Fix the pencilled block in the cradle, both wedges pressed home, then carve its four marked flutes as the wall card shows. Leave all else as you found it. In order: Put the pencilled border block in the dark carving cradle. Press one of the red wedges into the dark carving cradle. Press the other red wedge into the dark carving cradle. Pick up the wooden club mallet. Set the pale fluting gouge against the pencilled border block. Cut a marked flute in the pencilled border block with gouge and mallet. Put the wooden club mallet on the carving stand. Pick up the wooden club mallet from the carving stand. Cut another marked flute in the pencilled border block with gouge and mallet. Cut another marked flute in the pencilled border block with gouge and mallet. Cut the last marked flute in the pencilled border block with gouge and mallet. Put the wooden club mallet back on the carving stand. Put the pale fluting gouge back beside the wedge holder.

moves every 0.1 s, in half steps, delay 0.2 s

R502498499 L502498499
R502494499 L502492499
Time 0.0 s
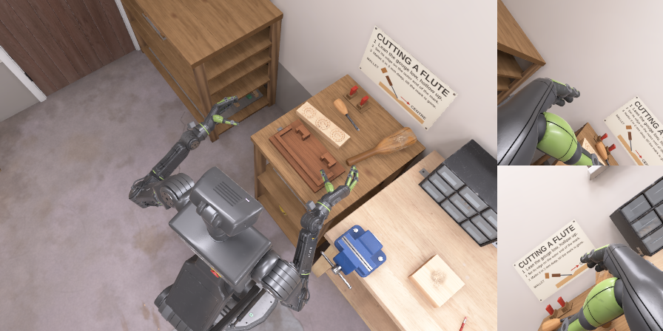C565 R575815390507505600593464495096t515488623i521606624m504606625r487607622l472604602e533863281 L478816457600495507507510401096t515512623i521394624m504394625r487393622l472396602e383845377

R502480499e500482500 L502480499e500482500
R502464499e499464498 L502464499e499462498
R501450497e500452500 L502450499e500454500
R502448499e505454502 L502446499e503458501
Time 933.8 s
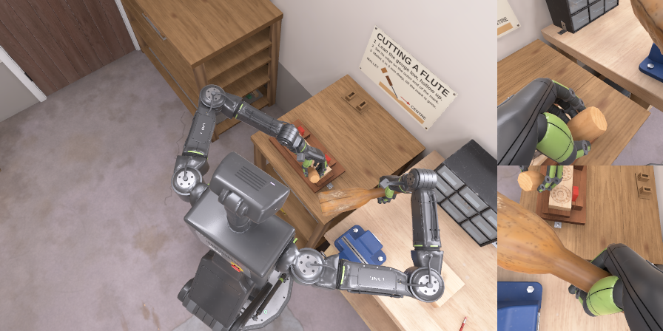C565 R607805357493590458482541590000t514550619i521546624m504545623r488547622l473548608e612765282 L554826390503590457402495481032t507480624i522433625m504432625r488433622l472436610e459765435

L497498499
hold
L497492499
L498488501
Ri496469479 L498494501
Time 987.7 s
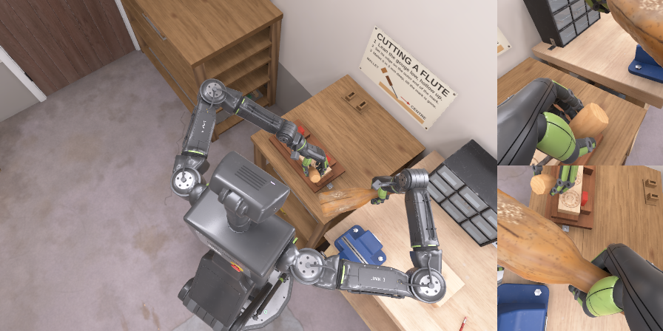C565 R602805356495590457478541589000t514546620i522548625m504544623r488547622l472549609e612762281 L554824390505591460400504496032t515479625i520432626m504433625r487437622l473438609e460755434

L498502501
L498506501500498500500
L498506501t500461485i500524492r501507497
L498506501
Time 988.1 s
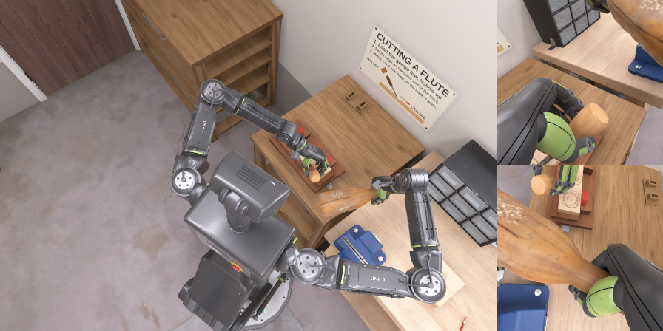C565 R602805356495590457478541589000t514546620i521548625m504544623r488547622l472549609e612762281 L554824391505592460400504496032t515479625i520432626m504433625r487437622l473438609e460756434

L497506499
L497506499
hold
hold
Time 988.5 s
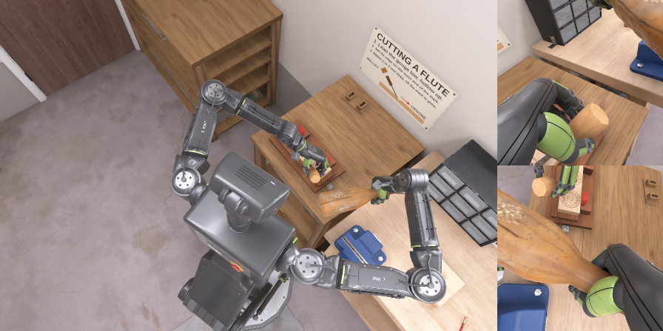C565 R602805356495590457478541589000t514546620i521548625m504544623r488547622l472549609e612762281 L555826391505591460400503495032t514480624i521432626m504433625r487437622l473438609e461756434

hold
L492492498
L490488499
L490494499t503461485i499523492r501507497
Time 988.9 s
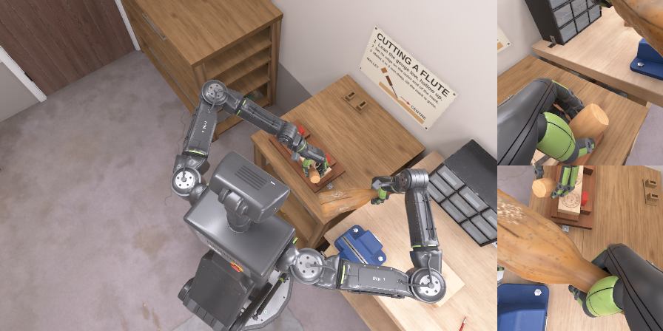C565 R602805356495590457478541589000t514546620i521548625m504544623r488547622l472549609e612762281 L555827391505591460400503495032t513480624i521432626m504433625r487437622l473438609e461757434

L494504497
hold
hold
hold
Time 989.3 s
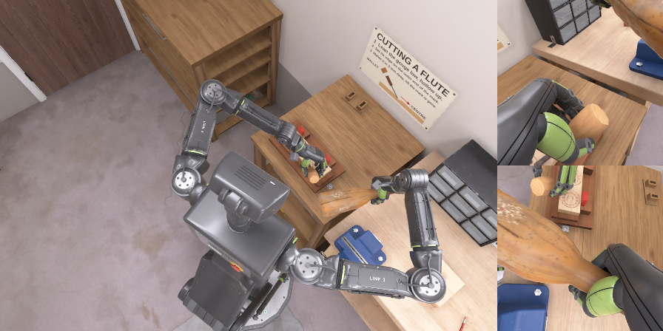C565 R601805356495590457478541589000t514546620i521548625m504544623r488547622l472549609e612762281 L554827391505591460400503495032t514480624i520432626m504433625r487437621l473438609e460756434

hold
L495498498
L493498499
hold
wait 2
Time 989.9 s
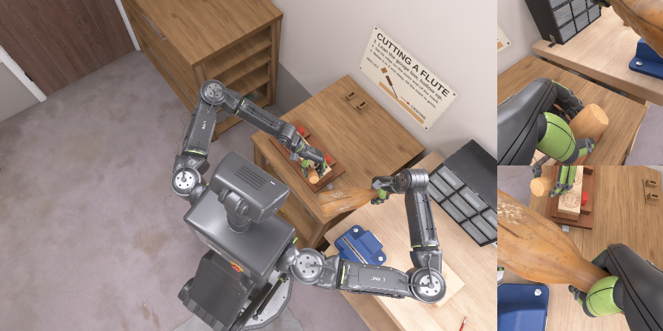C565 R602805356495590457478541589000t514546620i521548625m504544623r488547622l472549609e612762281 L553827391505591460400503495032t514480624i520432626m504433625r487437621l473438609e460757434

R486530542507522501500
R476566586514544497500
R478580614516550491500t511532480 L497500499
R484560602513538491500
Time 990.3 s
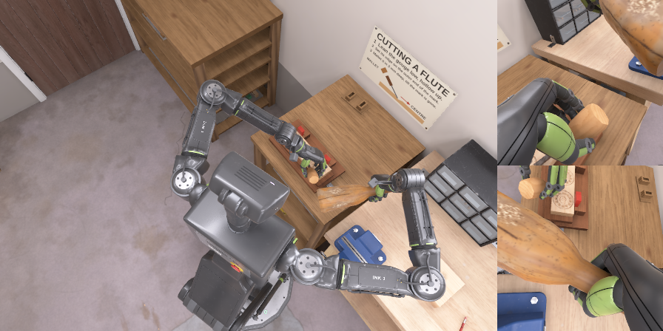C565 R600810362492592461488538592000t514546620i521548625m504544623r488547622l472549609e612763282 L553827390505592460400503495032t514480624i520432626m504433625r487437621l473438609e460757434

R495480478501494506500 Lt505461486m500510496r501506498
R507404353490456524500t512535478i495467475l502496498 Lt509459486i500520494
R508406350491458521500t512534479l501497499
R499452426496478514500t511533480
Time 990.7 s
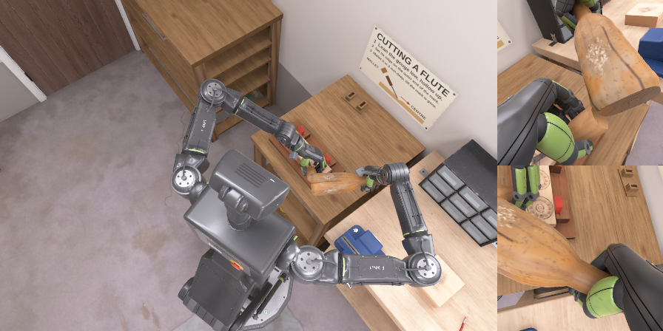C565 R598815368490593464496536593000t514545620i521546624m504544623r488547622l472549609e613766290 L553828392505591459400503495032t511481624i520434626m504434625r487436621l473438609e460757434

R498484488 Li500522492
R498494508498500505500
hold
hold
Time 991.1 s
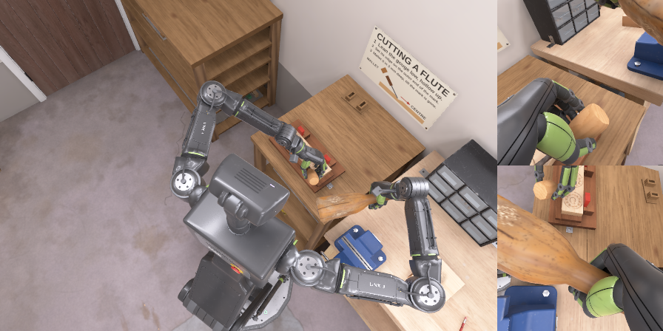C565 R599806352490591459480538590000t514546620i522547624m504544623r488547622l473546609e611764276 L553827390505592460400503495032t515480625i522433626m503434625r488437621l473438609e460757434

hold
hold
R496492497 L495496496
R496492497 L496498497
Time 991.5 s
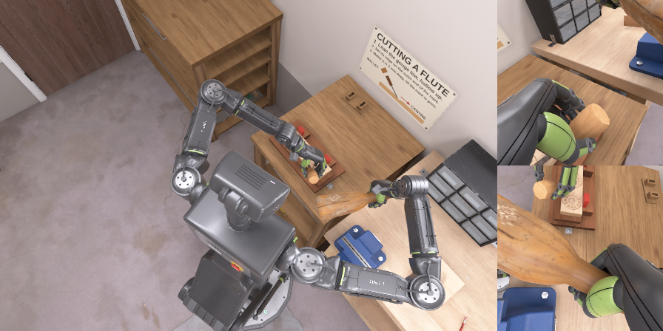C565 R599807353490591459480538590000t514546620i522547624m504544623r488547622l473546609e611764276 L553827391505591460400503495032t515480625i523433626m503434625r488437621l473438609e460757434

L496498497
R497494499
hold
hold
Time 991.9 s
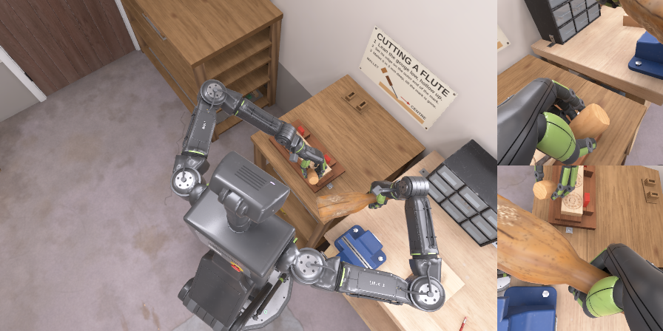C565 R599806352490591459480538590000t514546620i522547624m504544623r488547622l473546609e611764276 L553827390505592460400503495032t515480625i523433626m503434625r488437621l473438609e460756434

R504490507497500504500 L499492498
R510486515e503488523 L502488499
R510484519497498504500e504488525 L503494501
R509486516 L500504500
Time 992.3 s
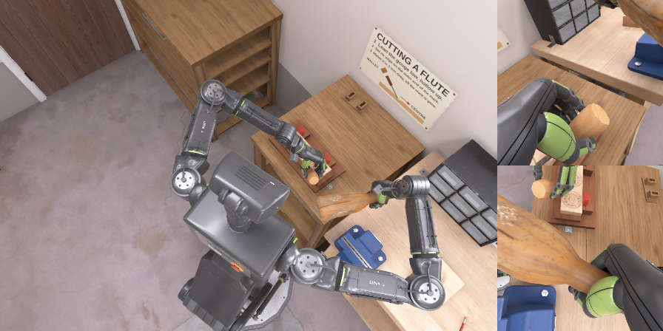C565 R601806353490590458480539590000t514546620i522547624m504544623r488547622l473546609e611764276 L553826390505591460400503495032t515480625i523433626m503434625r488437621l473438609e460756434

R502490508499500503500
R498494501
hold
hold
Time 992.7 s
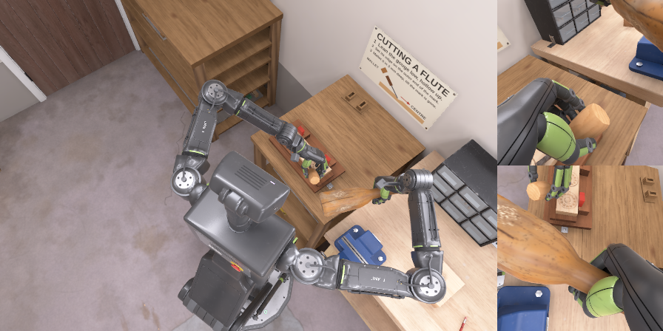C565 R603805356490590457480541589000t514546620i522547624m504544623r488547622l473546609e612762280 L554827390505591460400503495032t515480625i523433626m503434625r488437621l473438609e461757434

hold
hold
R497494504 L496498502
R497494506 L496500505
hold
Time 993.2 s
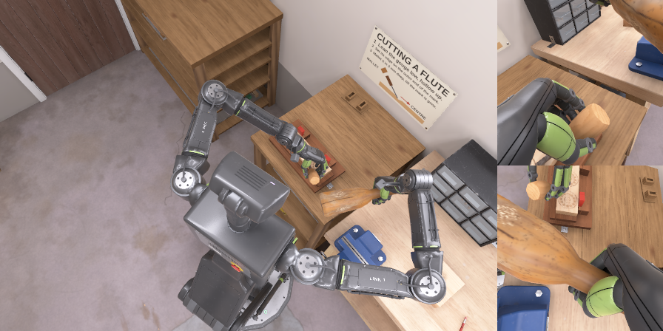C565 R603805356491590457480541589000t514546620i522547624m504544623r488547622l473546609e612762280 L554827390505592460400503495032t515480625i523433626m503434625r488437621l473438609e461757434

L496498502
R496494500
hold
hold
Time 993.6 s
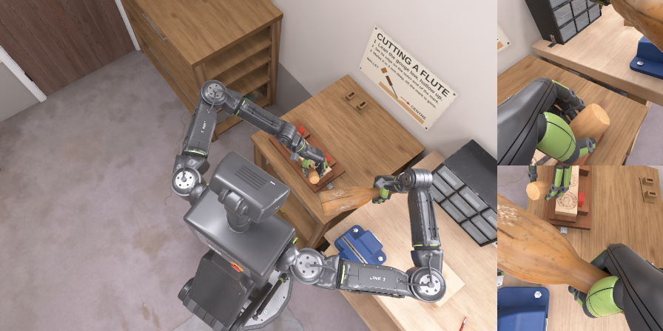C565 R603805357491590457480541589000t514546620i522547624m504544623r488547622l473546609e612762281 L554827391505592460400503495032t515480625i523433626m503434625r488437621l473438609e460757434

L496494497
L495490498
L495492498
L495500498
L496504497
L496502497
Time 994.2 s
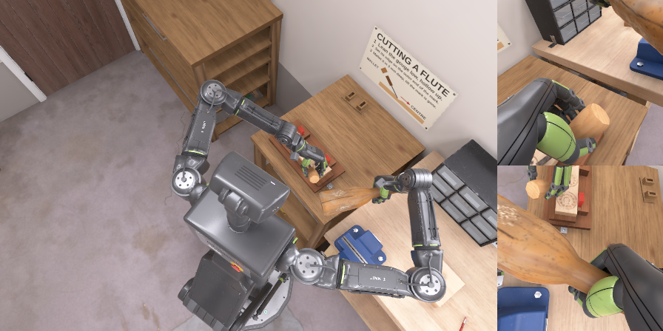C565 R603805357491590457480541589000t514546620i522547624m504544623r488547622l473546609e612762281 L554826391505592460400503495032t515480625i523433626m503434625r488437621l473438609e460757434

Li497523492m501509497r500505498
hold
R496494502
R488520529504516498500
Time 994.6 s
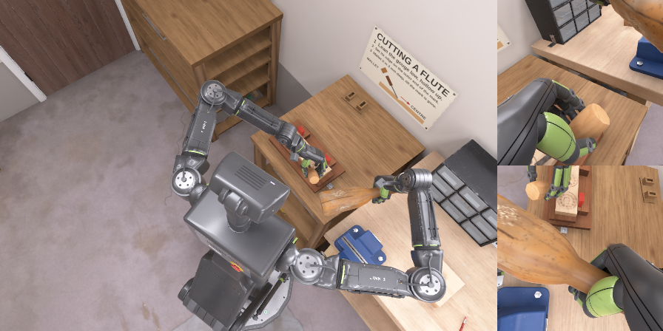C565 R603805357491590457480541589000t514546620i522547624m504544623r488547622l473546609e612762281 L554827391505591460400503495032t515480625i522433626m503434625r488437621l473438609e460757434

R478556569510538490500 L496498497
R476576604515548485500
R481570617515544485500 L496500500
R494506522504508500500
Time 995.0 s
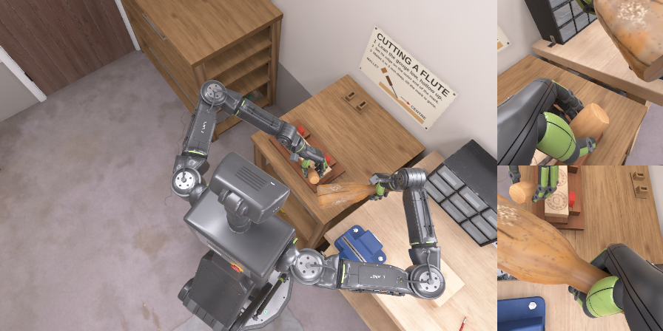C565 R601811364490592461494538592000t514546620i522547624m504544623r488547622l473546609e612764284 L554827390505592460400503495032t516480625i520432626m504434625r487438620l473438609e460757434

R504420382491464521500t513537478i496469477l501498499 Lr501504499
R508400341490456524500t512535479 Lt507459485m501510496r501503499
R499438401495474516500i495464474l501500500
R497478474498492508500l500501500 L498498496
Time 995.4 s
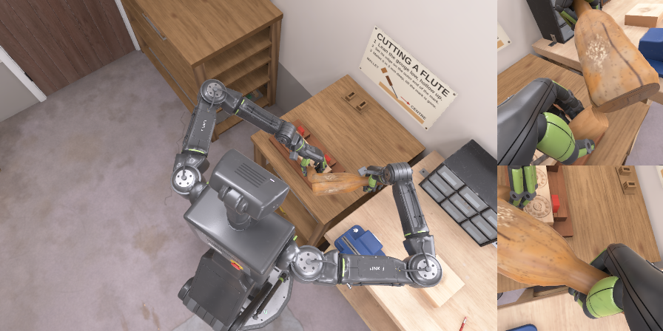C565 R600813367489592462496538593000t514546620i521546624m504544623r488547622l473547609e612765285 L554828392505591459400503495032t513481625i519433626m504434625r487437621l473438609e460757434

R498492505t511533480
hold
Lt503460485i500523491
R497494495500502504500
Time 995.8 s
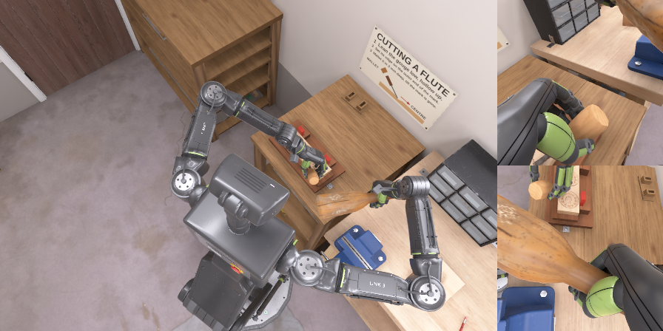C565 R600806353489591459483539590000t514546620i521547625m504544623r488547622l473547608e611764277 L554828390505592460400503495032t513480625i520433626m505433625r488436621l473438609e460758434

R496492493
hold
L497496495e504492498
Re500492504 L497496495
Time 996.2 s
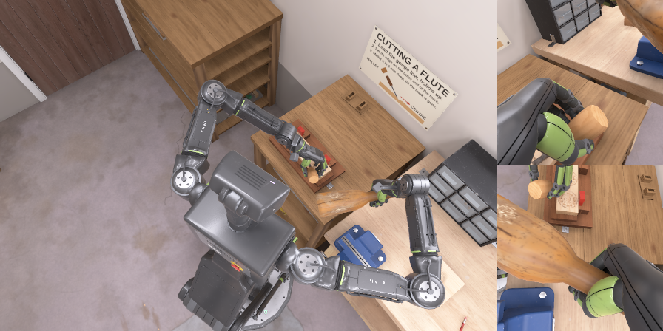C565 R600806354489590459483539590000t514546620i521547625m504544623r488547622l473547608e611764277 L554827391505591460400503495032t512480624i519433626m505433625r488436621l473438609e460757434

hold
hold
hold
hold
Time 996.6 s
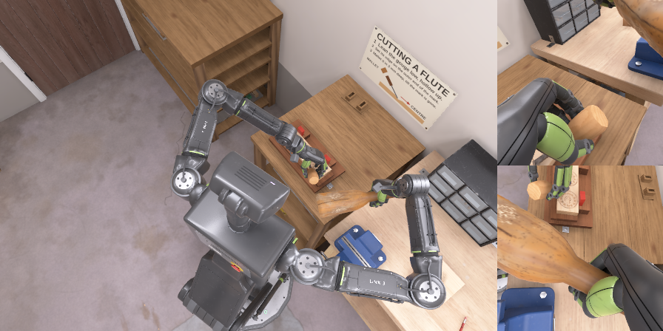C565 R600806354489590459483539590000t514546620i521547624m504544623r488547622l473547608e611763277 L554827390505591460400503495032t511480624i519433626m505433625r488436621l473438609e461756434

L497492499498496501500
L497486499497492504500
L500486500497490504500t503460486i501523492
L500492500496490505500
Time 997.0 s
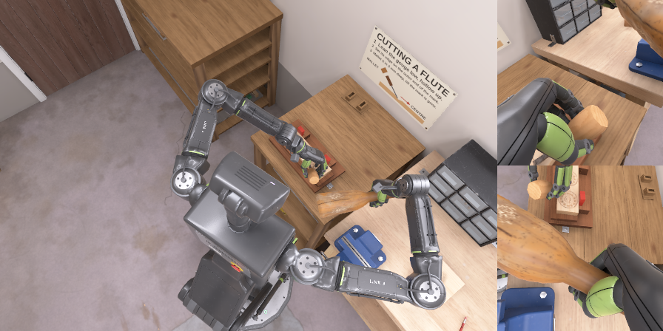C565 R600806354489590459483539590000t514546620i521547624m504544623r488547622l473547608e611763277 L554827390505591459400503493032t511480624i519433626m505433625r488435621l473438609e461755434

L499494498496490505500
L498496501497490504500
L497500499
L496504497
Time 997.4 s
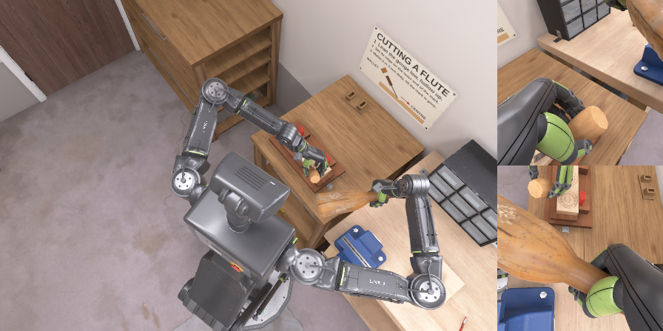C565 R600806354489590459483539590000t514546620i521547624m504544623r488547622l473547608e611763277 L555825390505590457401499486032t510480624i521433626m505433625r488434621l473438609e462753433

L496504497
hold
hold
hold
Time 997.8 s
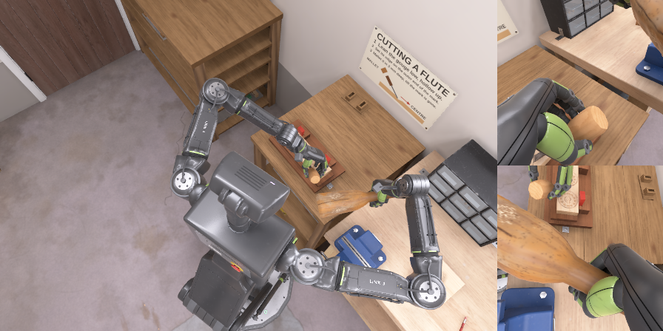C565 R600806354489590459483539590000t514546620i521547624m504544623r488547622l473547608e611763277 L555826390505590457401498484032t509480624i521433626m505433625r488434621l473438609e462753433

Lt506461486
hold
L496498502
L497498504
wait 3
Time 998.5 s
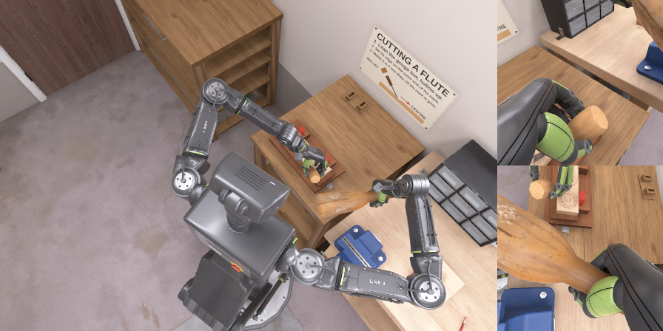C565 R600806354489590459483539590000t514546620i521546624m504544623r488547622l473547608e611763277 L555826391505590457401498484032t510480624i521433626m505433625r488434621l473438609e462753433

L495494498
L493490499
L493494499
L495502498
Lt507461486
L497500499
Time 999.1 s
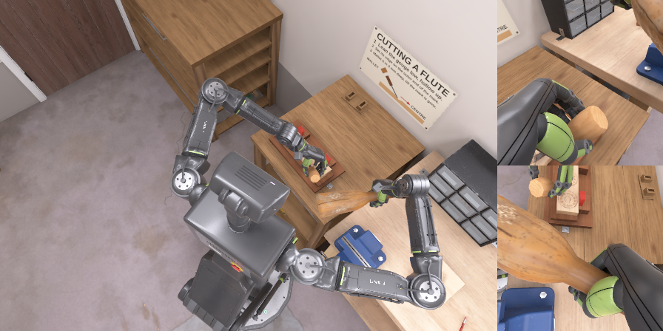C565 R600806354489590459483539590000t514546620i521546624m504544623r488547622l473547608e611763277 L554825391505590457401498484032t510480624i521433626m505433625r488434621l473438609e461753433

hold
hold
L497494499
L500490500
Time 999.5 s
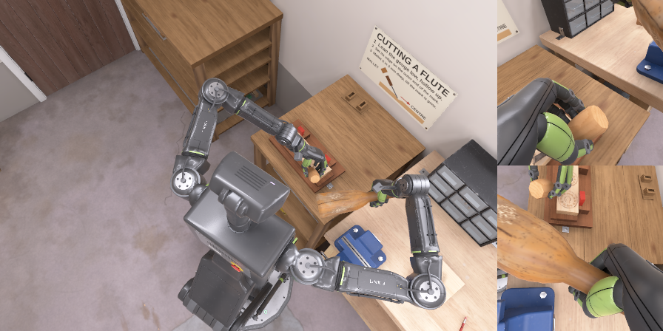C565 R600806354489590459483539590000t514546620i521546624m504544623r488547622l473547608e611763277 L554826391505590457401498484032t511480624i521433626m505433625r488434621l473438609e462753433

L500494500
L497502499
hold
L497500499
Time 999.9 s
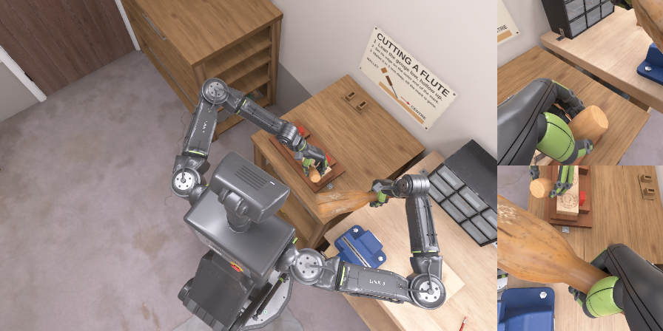C565 R600806354489590459483539590000t514546620i521546624m504544623r488547622l473547608e611763277 L555826391505590457401498484032t511480624i521433626m505433625r488434621l473438609e462753433

hold
hold
L497492499
L497490499
L497494499
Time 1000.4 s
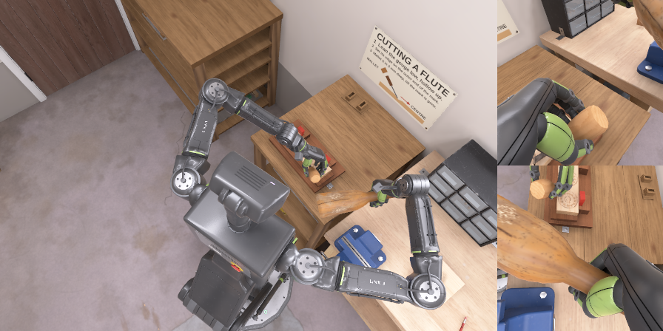C565 R600806354489590459483539590000t514546620i521546624m504544623r488547622l473547608e611763277 L555826391505590457401498484032t511480624i521433626m505433625r488434621l473438609e462753433

L496502497
L496504497
hold
hold
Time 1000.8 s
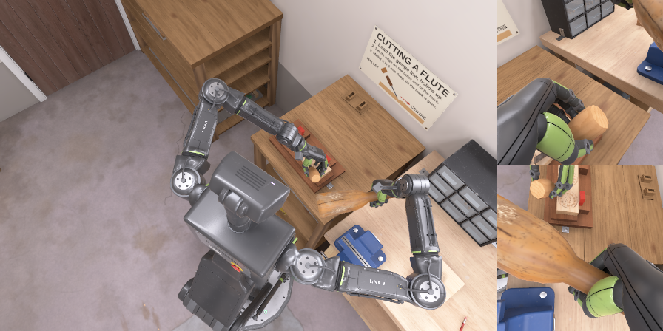C565 R600806354489590459483539590000t514546620i521546624m504544623r488547622l473547608e611763277 L555826391505590457401498484032t511480624i521433626m505433625r488434621l473438609e462753433

hold
L497492499
L497490499
L496496500
L496502500
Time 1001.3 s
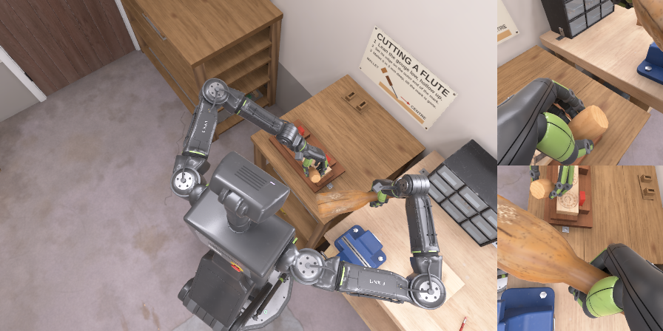C565 R600806354489590459483539590000t514546620i521546624m504544623r488547622l473547608e611763277 L555826391505590457401498484032t511480624i521433626m505433625r488434621l473438609e462753433

L497504499
L497500499
hold
Rt512534479i495465474
